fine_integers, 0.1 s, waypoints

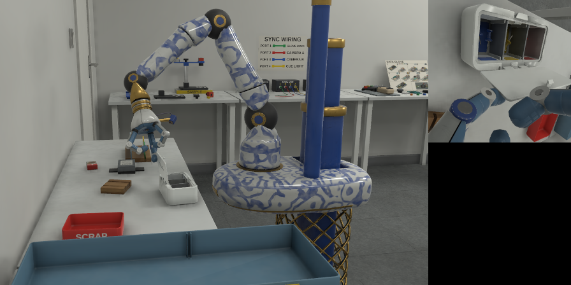R 436 117 105, -14 55 -83, 36 81 47, 9, tips 0 0 147, 16 9 108, -16 9 108. Base. Camera 594 1426 451, -25 -94 -22, -97 25 1
43612,11687,10509,-4540,-27604,-7928,915,0,-28,14686,1633,935,10828,-1604,946,10800,0,0,0

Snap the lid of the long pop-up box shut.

41964,11821,11005,-4895,-27713,-5422,978,0,17,14722,1643,943,10821,-1611,957,10792,25,-4,0
